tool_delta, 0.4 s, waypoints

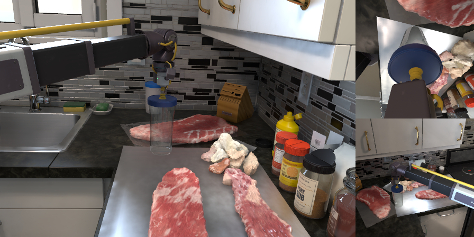R -39 257 955, 0 100 0, 86 0 50, 0. Camera 439, 1 31 95, 100 -4 0

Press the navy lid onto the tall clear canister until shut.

R499502482499499499540
